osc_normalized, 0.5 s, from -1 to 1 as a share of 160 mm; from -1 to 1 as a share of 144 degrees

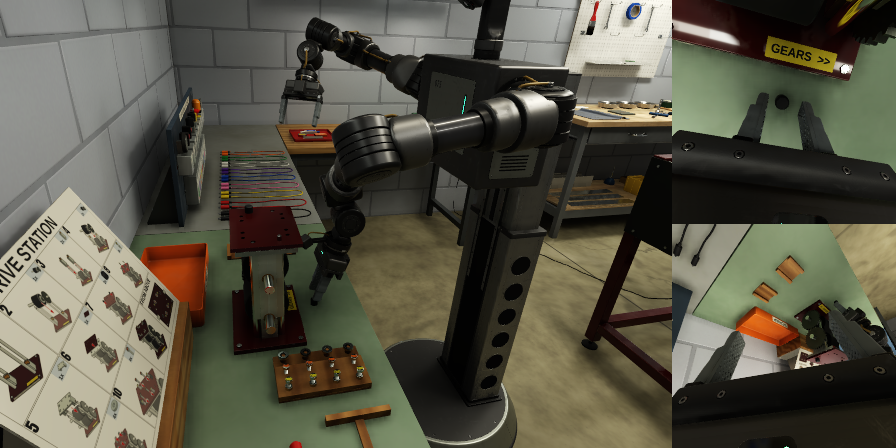R 454 -334 1122, 25 40 -88, -85 53 0, 100. L 483 118 799, 34 0 -94, -1 -100 0, 36. Camera 667 950 1394, -24 -87 -43, -97 24 4

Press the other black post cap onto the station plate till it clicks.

[0.000, 0.000, 0.000, 0.000, 0.000, 0.000, -0.81, 0.005, 0.004, -0.116, 0.000, -0.003, 0.003, 0.34]
